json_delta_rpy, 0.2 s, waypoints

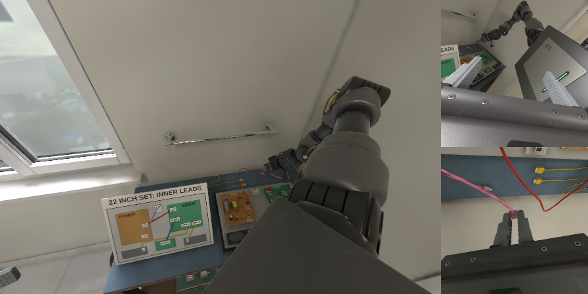R 336 -663 173, 55 -17 -82, 31 95 1, 12. L 309 128 534, -26 -96 -7, -90 21 38, 110. Base. Head -46 38. Camera 110 -62 784, 55 -57 -61, -72 -70 0

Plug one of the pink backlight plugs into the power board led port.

{"right": {"position": {"x": -6.1, "y": 22.1, "z": 3.6}, "rotation": {"roll": 1.8, "pitch": 6.3, "yaw": -20.5}, "grip": 0.00}, "left": {"position": {"x": 0.4, "y": -0.3, "z": 0.3}}}
